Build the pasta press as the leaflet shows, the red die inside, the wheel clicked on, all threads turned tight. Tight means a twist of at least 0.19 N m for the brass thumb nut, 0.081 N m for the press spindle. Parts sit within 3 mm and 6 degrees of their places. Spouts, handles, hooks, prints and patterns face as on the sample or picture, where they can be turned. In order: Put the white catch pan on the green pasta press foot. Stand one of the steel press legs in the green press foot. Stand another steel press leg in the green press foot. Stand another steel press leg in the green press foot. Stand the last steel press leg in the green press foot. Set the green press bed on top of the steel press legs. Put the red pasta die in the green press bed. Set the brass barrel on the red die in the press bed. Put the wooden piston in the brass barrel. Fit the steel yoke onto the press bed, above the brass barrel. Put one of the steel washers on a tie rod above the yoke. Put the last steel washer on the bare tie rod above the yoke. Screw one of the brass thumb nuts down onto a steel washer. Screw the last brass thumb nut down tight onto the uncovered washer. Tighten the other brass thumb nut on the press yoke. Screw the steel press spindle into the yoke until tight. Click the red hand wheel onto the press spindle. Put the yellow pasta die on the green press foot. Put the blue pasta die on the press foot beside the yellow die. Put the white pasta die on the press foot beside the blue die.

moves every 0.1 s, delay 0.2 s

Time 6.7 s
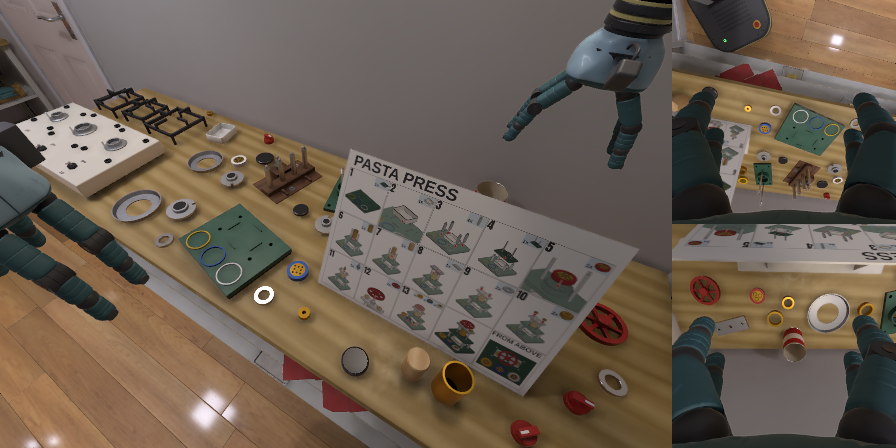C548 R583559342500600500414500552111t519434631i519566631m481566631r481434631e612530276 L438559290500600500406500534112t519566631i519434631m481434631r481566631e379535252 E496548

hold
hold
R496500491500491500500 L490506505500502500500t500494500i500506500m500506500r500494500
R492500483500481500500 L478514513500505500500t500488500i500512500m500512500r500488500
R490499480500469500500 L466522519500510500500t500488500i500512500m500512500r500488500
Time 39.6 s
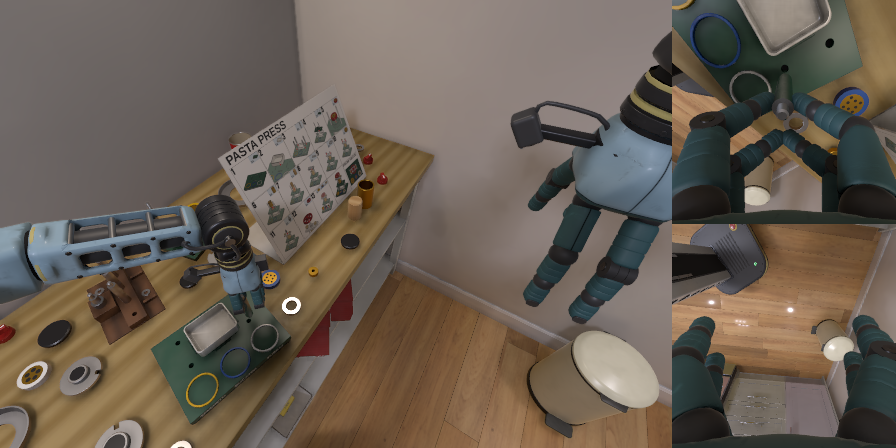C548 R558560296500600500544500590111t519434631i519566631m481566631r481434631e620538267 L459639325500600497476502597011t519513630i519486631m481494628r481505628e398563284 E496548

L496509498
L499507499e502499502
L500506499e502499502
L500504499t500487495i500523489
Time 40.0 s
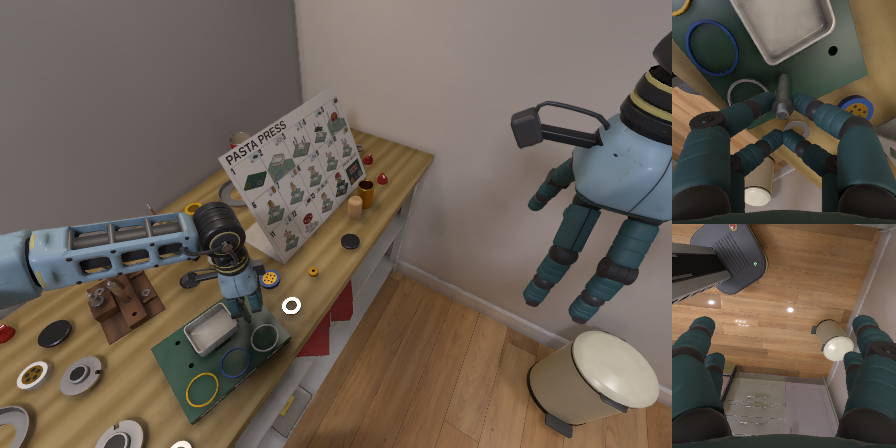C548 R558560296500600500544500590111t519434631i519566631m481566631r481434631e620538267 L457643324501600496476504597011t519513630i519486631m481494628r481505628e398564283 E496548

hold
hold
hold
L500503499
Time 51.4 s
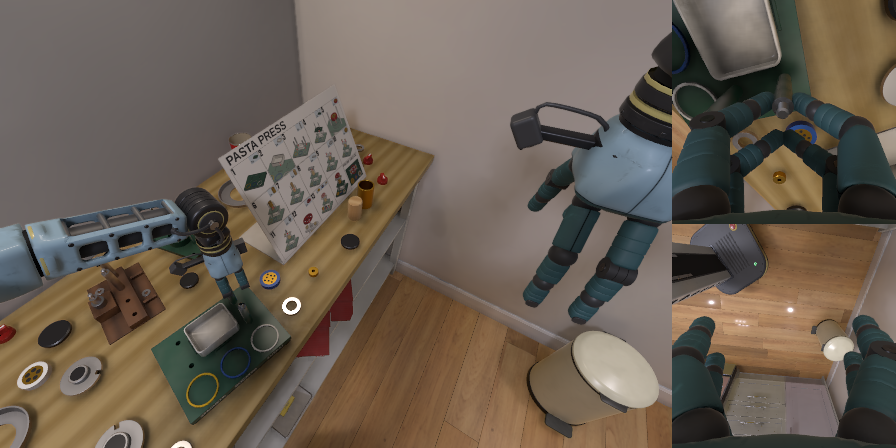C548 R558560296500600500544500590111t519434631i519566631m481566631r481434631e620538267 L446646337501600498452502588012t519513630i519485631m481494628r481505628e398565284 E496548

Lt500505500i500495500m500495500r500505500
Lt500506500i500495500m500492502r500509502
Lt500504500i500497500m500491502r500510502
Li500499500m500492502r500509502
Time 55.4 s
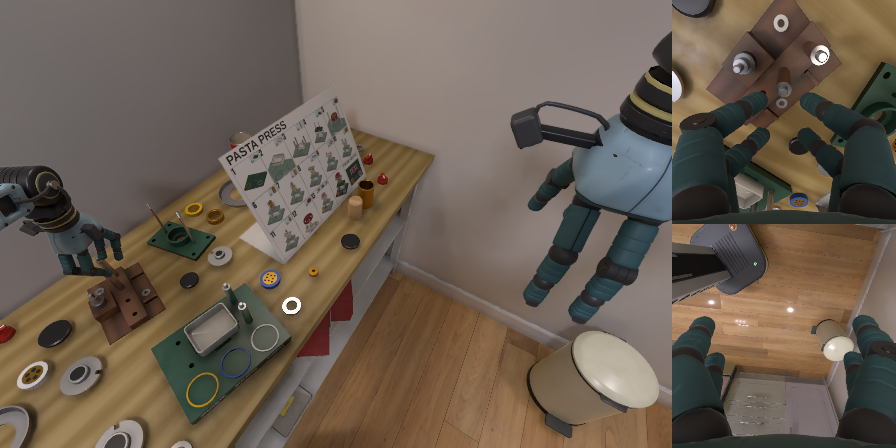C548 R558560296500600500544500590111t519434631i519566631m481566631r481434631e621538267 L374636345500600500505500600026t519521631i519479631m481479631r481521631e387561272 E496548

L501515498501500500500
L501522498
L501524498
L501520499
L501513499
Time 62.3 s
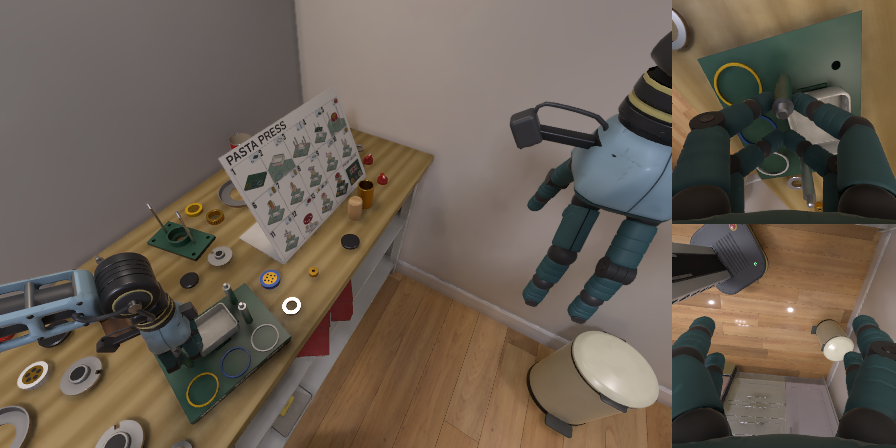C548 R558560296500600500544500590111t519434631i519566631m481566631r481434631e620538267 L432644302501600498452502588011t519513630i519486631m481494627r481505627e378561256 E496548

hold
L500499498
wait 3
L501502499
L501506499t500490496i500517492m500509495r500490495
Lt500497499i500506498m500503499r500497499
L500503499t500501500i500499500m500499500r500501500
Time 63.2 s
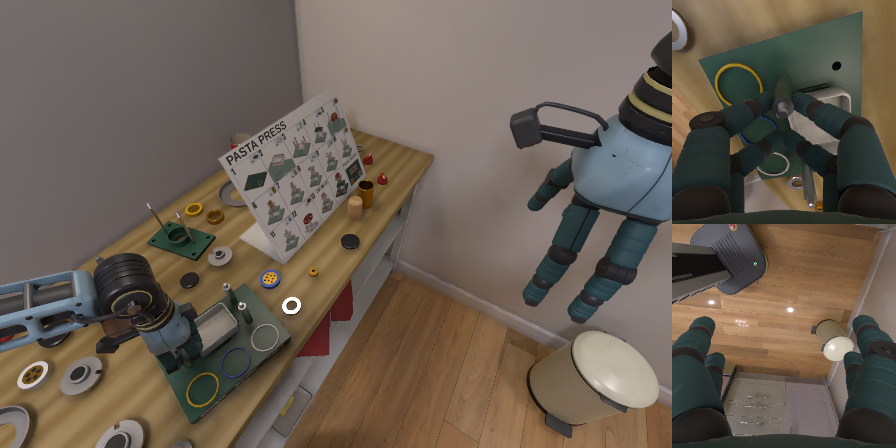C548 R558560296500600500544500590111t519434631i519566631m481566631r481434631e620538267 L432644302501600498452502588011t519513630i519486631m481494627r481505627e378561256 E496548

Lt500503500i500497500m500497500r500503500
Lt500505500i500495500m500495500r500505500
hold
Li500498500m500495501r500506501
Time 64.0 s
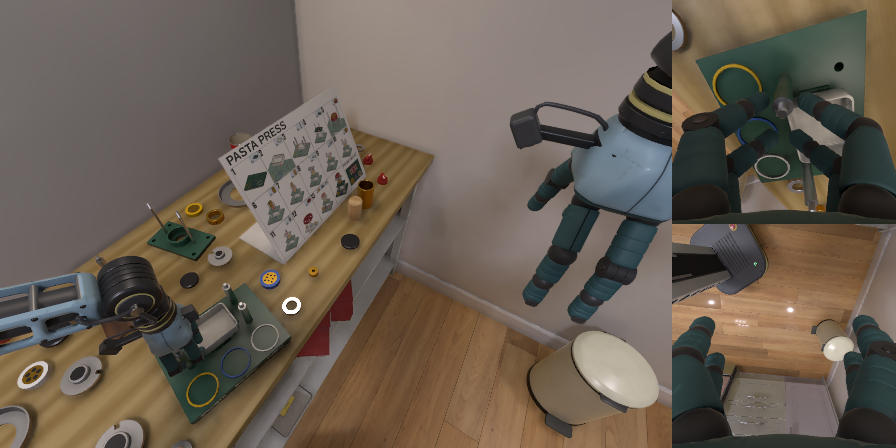C548 R558560296500600500544500590111t519434631i519566631m481566631r481434631e620538267 L432646302501600498452502588023t519519630i519480631m481485629r481515629e378561256 E496548

Lt500501501m500497501
hold
Li500499500r500501500
R501501500t500506500i500494500m500494500r500506500 L500497499
R508509508500502500500t500512500i500488500m500488500r500512500 L500484499
R516519517500505500500t500511500i500489500m500489500r500511500 L500468499t500505500i500494500m500494500r500506501
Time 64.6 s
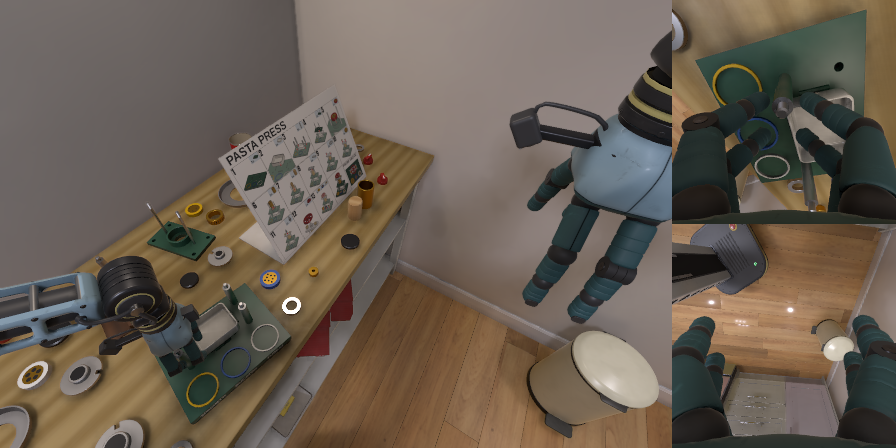C548 R558560296500600500544500590111t519434631i519566631m481566631r481434631e620538267 L432646302501600498452502588025t519521631i519480631m481480631r481519631e378561256 E496548

R525530525500508500500t500511500i500489500m500489500r500511500 L502452497t500512500i500488500m500487500r500513501
R532537529501511500500t500511500i500489500m500489500r500511500 L503442494500501500500r500512500
R537541528501513500500t500511500i500489500m500489500r500511500 L505437491500502500500
R540543525501514500500t500511500i500490500m500490500r500511500 L505435489500503500500i500496500
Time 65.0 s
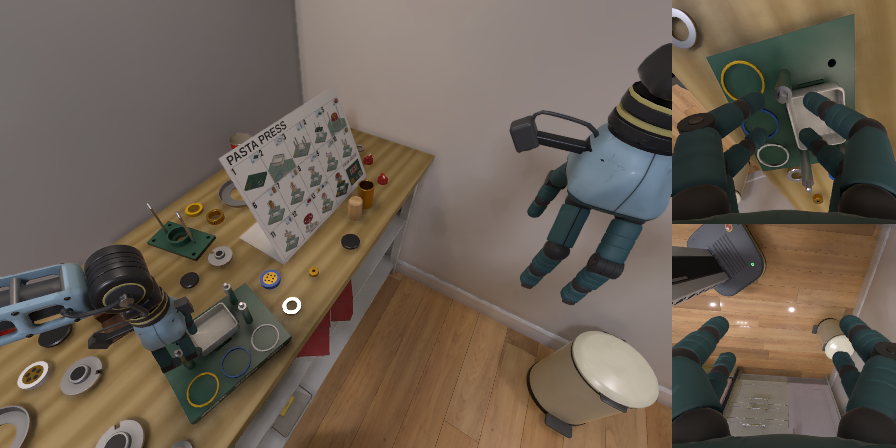C548 R563567302499600499549501587086t519449631i519552632m481552632r481448632e623543263 L432634302501600498452502588040t519529632i519472631m481472631r481527632e377558252 E496548

R542544521501515499500t500511500i500490500m500490500r500510500 L506435488500503500500i500498500
R544545517501515499500t500511500i500489500m500489500r500511500 L506435488500503500500r500501500
R545545512501515499500t500512500i500489500m500489500r500511500 L506435488500503500500
R547545507501514500500t500512499i500489499m500489499r500511499 L505435489500503501500e502483503
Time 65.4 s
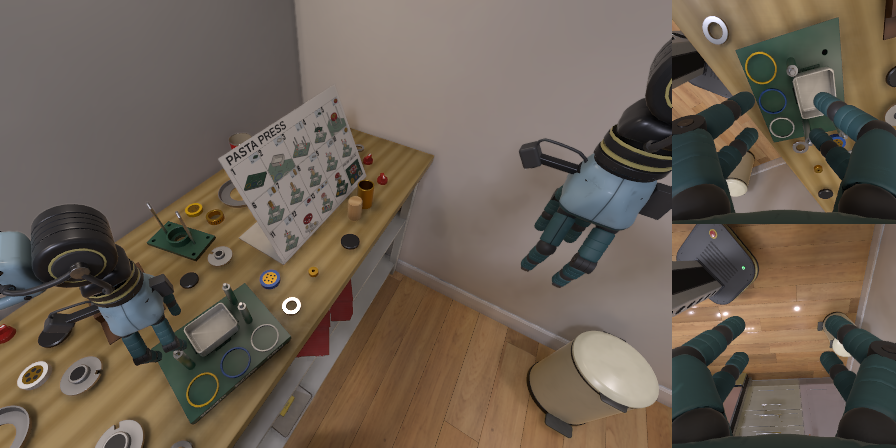C548 R577582311499600500563501578060t519463631i519540632m481540632r481461632e626549255 L434612298501600499455501589049t519532631i519467631m481467631r481533631e375553248 E496548

R548544502501514499500t500506499i500488499m500488499r500512499 L505435488499503501500e502482506
R549543497501514499500t500506500i500494500m500494500r500506500 L506435488499503501500e503479508
R549542493501514499500i500495500m500495500r500505500 L506435488500503500500e505480510
R545539490501512500500t500500501i500499500m500499500r500501500 L506435488500503500500
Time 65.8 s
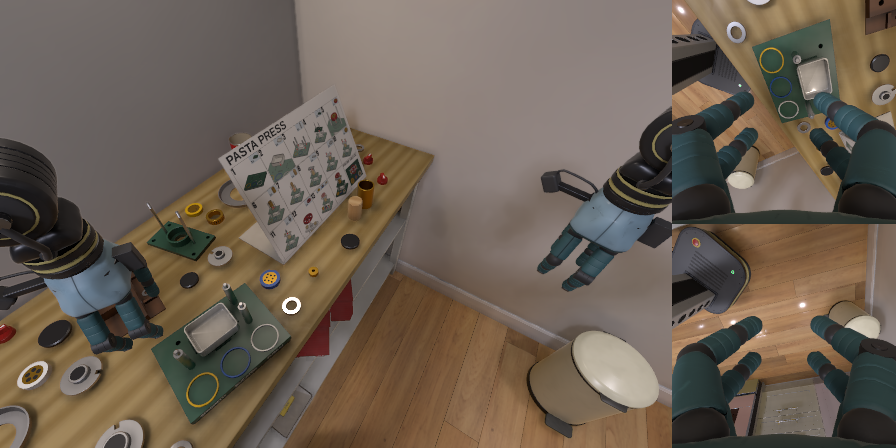C548 R593598314499600500575501566035t519475631i519527631m481527631r481474631e628553245 L435590295500600500458500591049t519533631i519467631m481467631r481533631e376547249 E496548

R532527491501508499500t500507498i500487497m500487497r500513497 L505437488500503500500
Rt500501500i500497500m500497500r500503500 L505443489499503500500
Rt500507497i500490497m500490497r500510497 L503461492
Rt500498501i500503501m500503501r500497501
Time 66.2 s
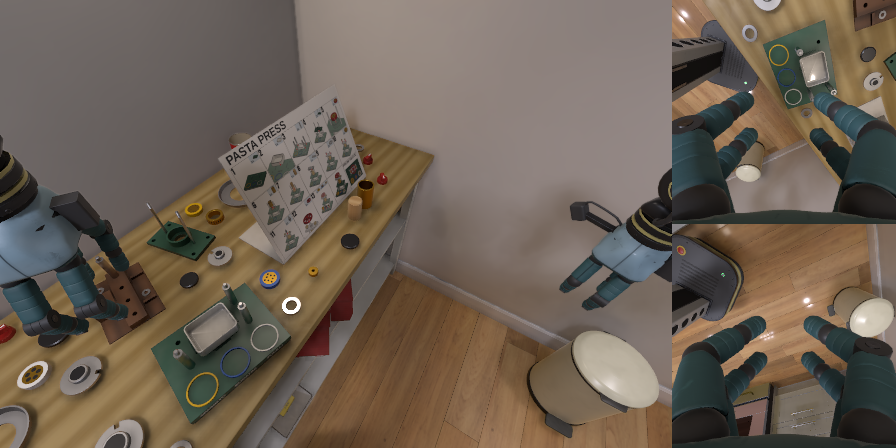C548 R607610312499600500583501556023t519480631i519520630m481520630r481481630e628554238 L437568291500600501461499592049t519533631i519467631m481467631r481533631e377540253 E496548

R499499499500500500500 L500494498
L499498499500500500500
R500499499t500498500
hold
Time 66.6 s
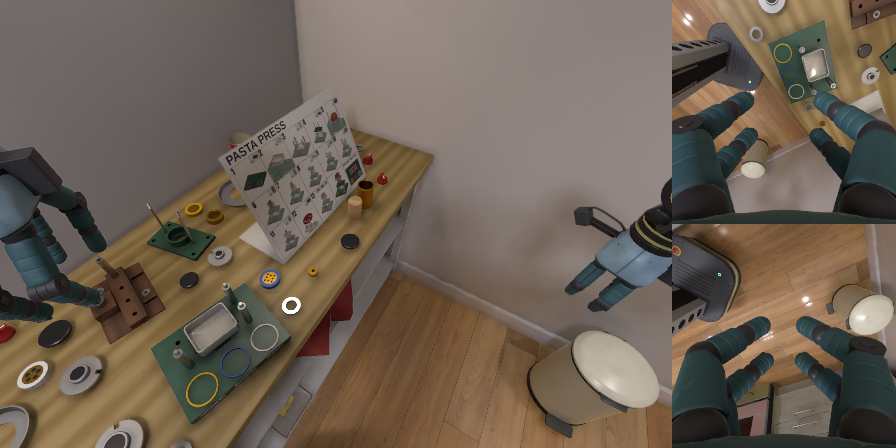C548 R607610311500600500583500555024t519480631i519520631m481520631r481480631e628554237 L438560290500600500462500593049t519533631i519467631m481467631r481533631e379538255 E496548

hold
L500500499
L500501499
R499499500
hold
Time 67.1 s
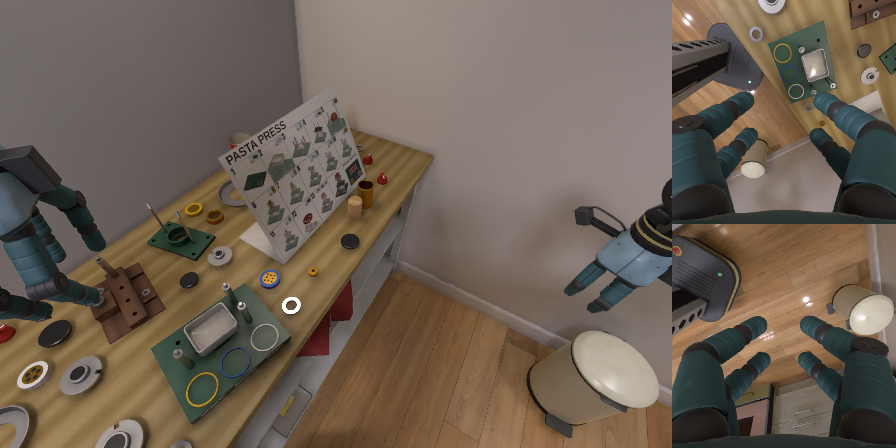C548 R607610311500600500583500555026t519478631i519521631m481521631r481479631e628554237 L438560290500600500462500593049t519533631i519467631m481467631r481533631e379538255 E496548

L499500499
hold
R499500499
hold
B500500501
B500499505
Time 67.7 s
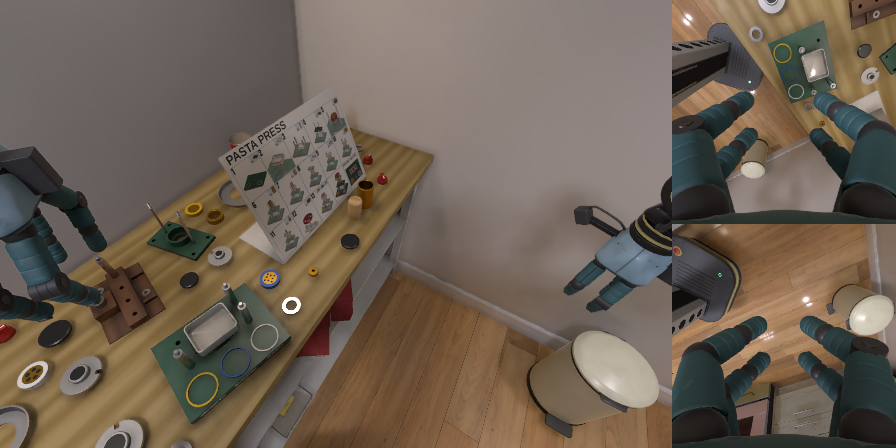C548 R607610312500600500583500555026t519478631i519521631m481521631r481479631e628554238 L438560290500600500462500593049t519533631i519467631m481467631r481533631e379538255 E496548

B500499511
B500498518
B500497524
B500496530
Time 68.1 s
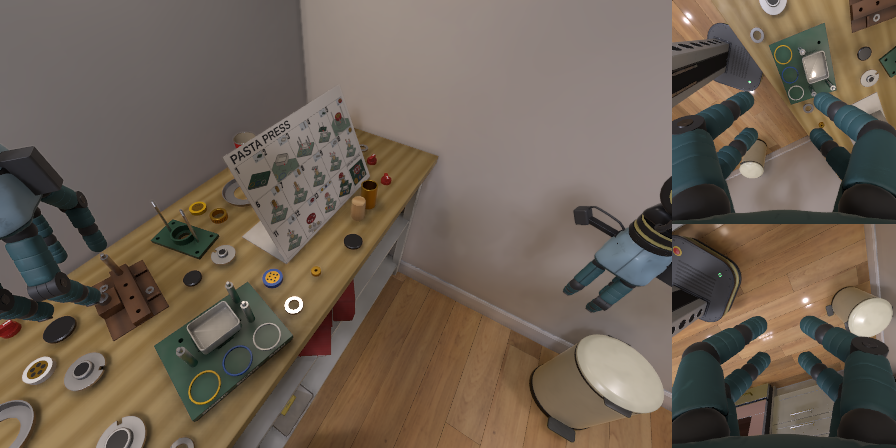C548 R607610312500600500583500555026t519478631i519521631m481521631r481479631e628554238 L438560290500600500462500593049t519533631i519467631m481467631r481533631e378538255 E496548

B500496535
B501495541
B501494546
B501494551
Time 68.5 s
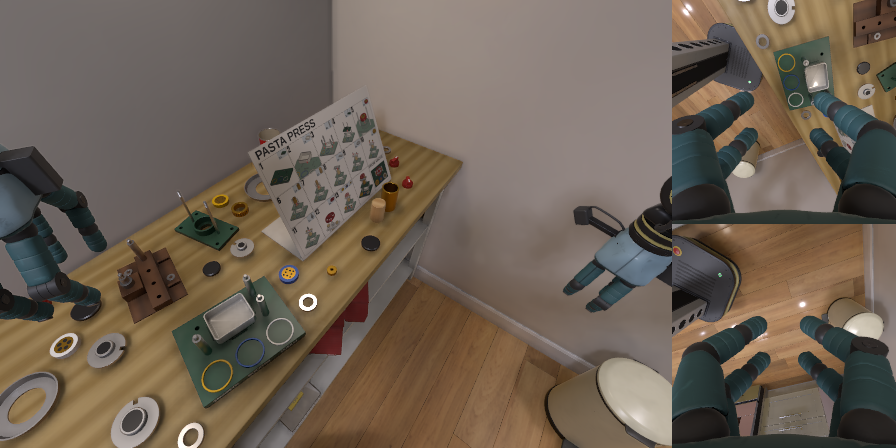C548 R607610312500600500583500555026t519478631i519521631m481521631r481479631e628554238 L438560290500600500462500593049t519533631i519467631m481467631r481533631e379538255 E496548

B500494556
B500493561
B501492565
B501491569
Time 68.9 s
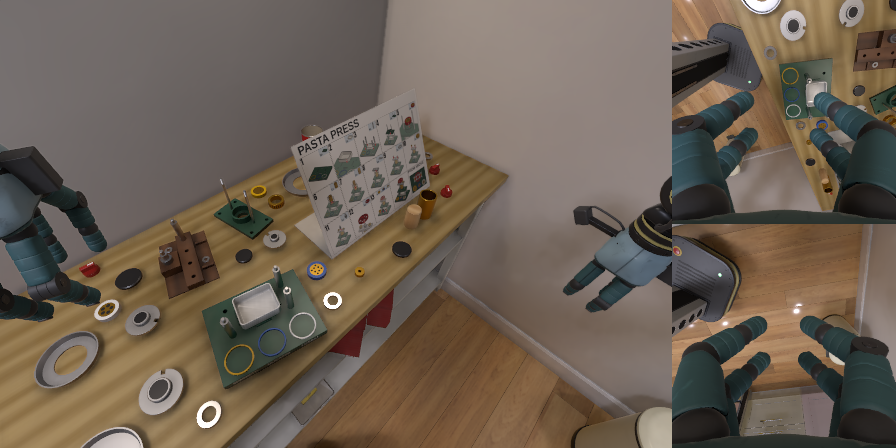C548 R607610312500600500583500555026t519478631i519521631m481521631r481479631e628554238 L438560290500600500462500593049t519533631i519467631m481467631r481533631e379538254 E496548

B501491573
B501491576
B501491579
B501490582
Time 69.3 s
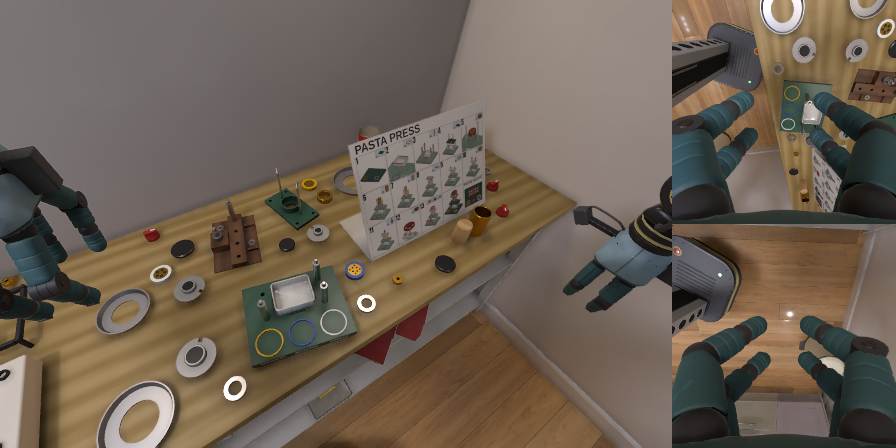C548 R607610312500600500583500555026t519478631i519521631m481521631r481479631e628554238 L438560290500600500462500593049t519533631i519467631m481467631r481533631e378538255 E496548

B501490584
B501490585
B501490587
B501489588
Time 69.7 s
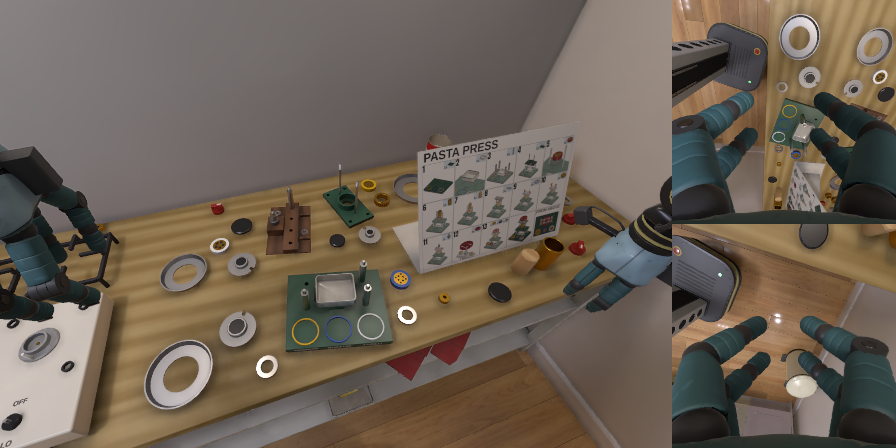C548 R607610312500600500583500555026t519478631i519521631m481521631r481479631e628554238 L438560290500600500462500593049t519533631i519467631m481467631r481533631e379538255 E496548

B501489589
B501489588
B501489588
B501490587
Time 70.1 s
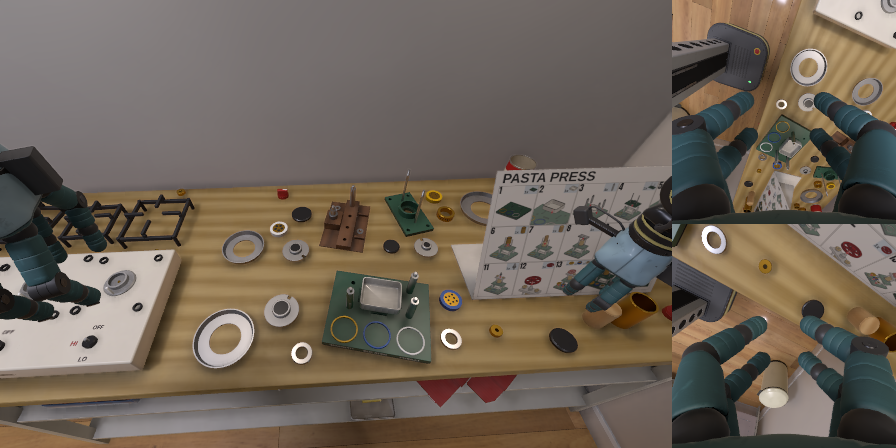C548 R607610312500600500583500555026t519478631i519521631m481521631r481479631e628554238 L438560290500600500462500593049t519533631i519467631m481467631r481533631e379538255 E496548

B502490587
B502490585
B501490583
B500490580
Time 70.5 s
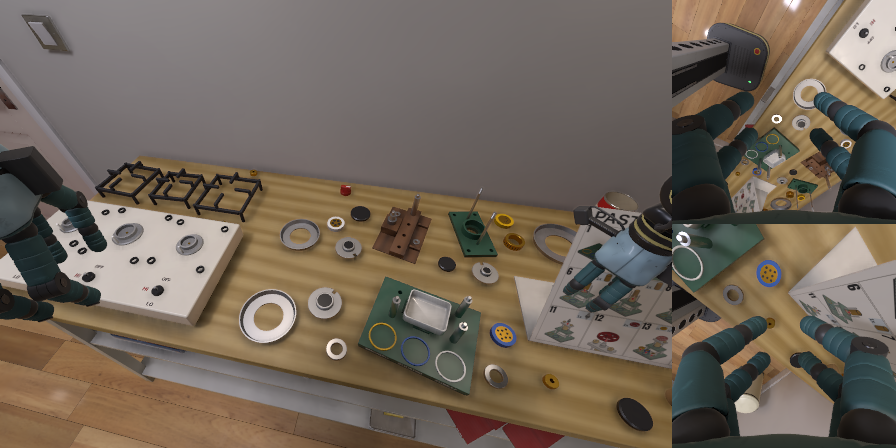C548 R607610312500600500583500555026t519478631i519521631m481521631r481479631e628554238 L438560290500600500462500593049t519533631i519467631m481467631r481533631e379538255 E496548

B501491577
B501491574
B501492570
B501492567
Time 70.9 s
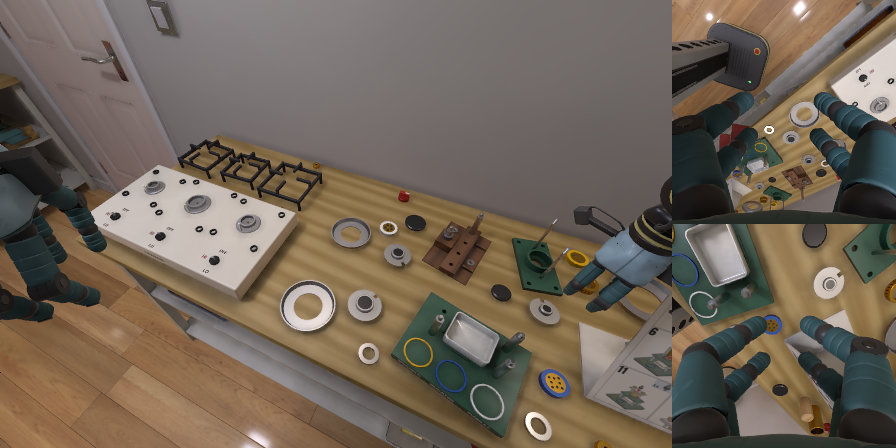C548 R607610312500600500583500555026t519478631i519521631m481521631r481479631e628554238 L438560290500600500462500593049t519533631i519467631m481467631r481533631e378539255 E496548

B501492563
B500493558
B500494553
B500494548
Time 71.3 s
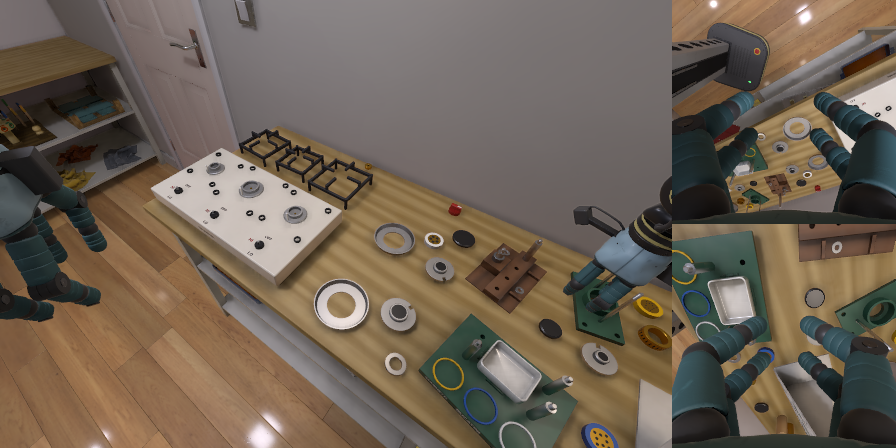C548 R607610312500600500583500555026t519478631i519521631m481521631r481479631e628554238 L438561290500600500462500593049t519533631i519467631m481467631r481533631e379538254 E496548

B501494543
B501495537
B500497531
B500497526
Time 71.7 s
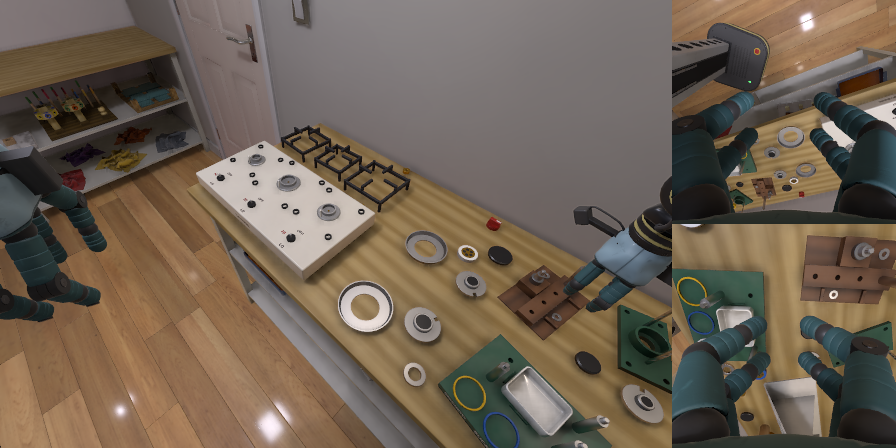C548 R607610312500600500583500555026t519478631i519521631m481521631r481479631e628554238 L438560290500600500462500593049t519533631i519467631m481467631r481533631e379538255 E496548

B500498520
B500498514
B500499507
hold
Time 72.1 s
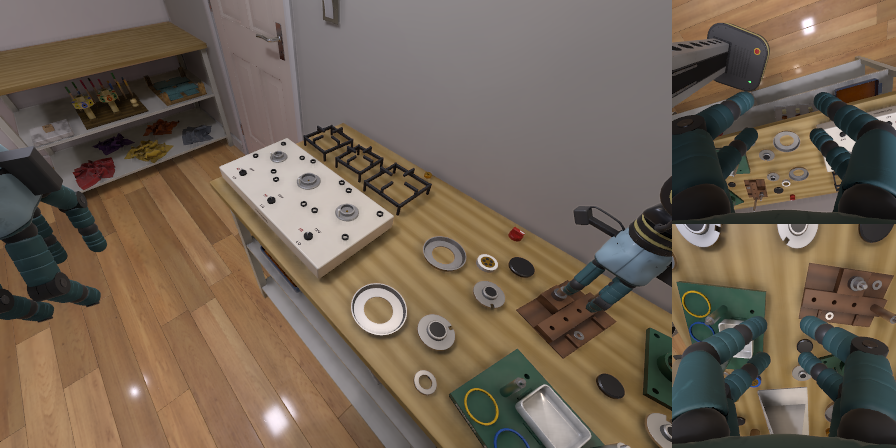C548 R607610312500600500583500555026t519478631i519521631m481521631r481479631e628554238 L438560290500600500462500593049t519533631i519467631m481467631r481533631e379538255 E496548

hold
hold
hold
R513504503500502500500
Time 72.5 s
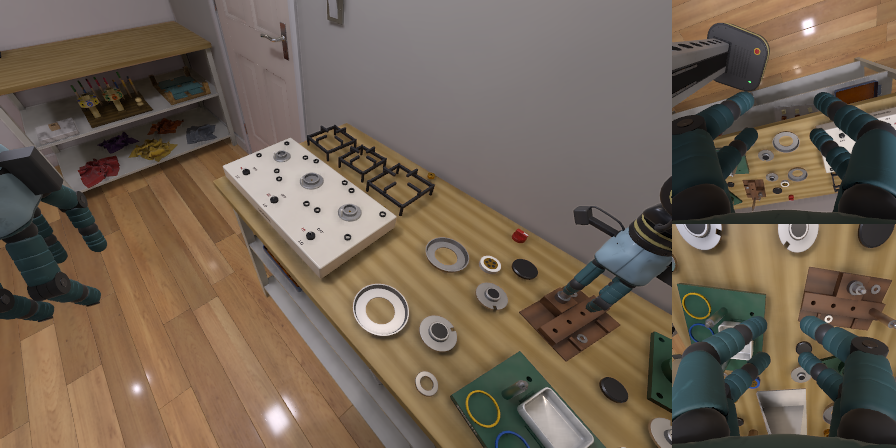C548 R607610312500600500583500555026t519478631i519521631m481521631r481479631e628554238 L438560290500600500462500593049t519533631i519467631m481467631r481533631e379538255 E496548

R528510508500505500500
R544516513500509500500
R553519515500511500500
R558520517501513499500
R559521517501514499500
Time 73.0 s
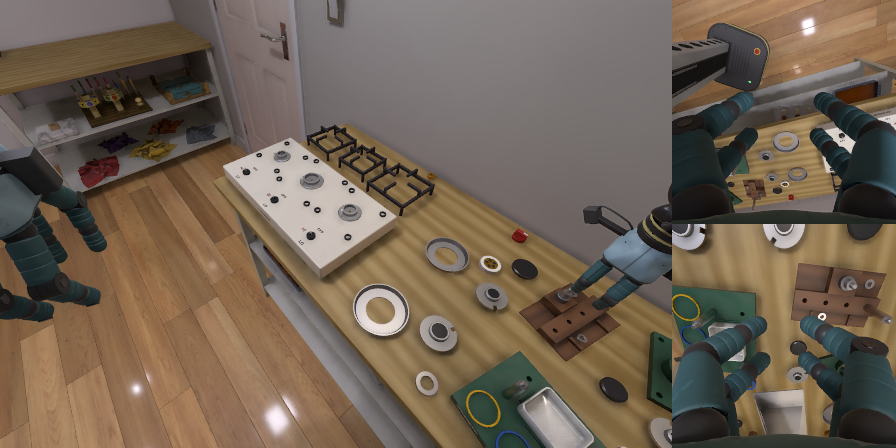C548 R617614315499600500587501550026t519478631i519521631m481521631r481479631e628554240 L438560290500600500462500593049t519533631i519467631m481467631r481533631e379538255 E496548

R559521517501515499500
R558523517501515499500
R556525516501514499500
R550529514500513498500
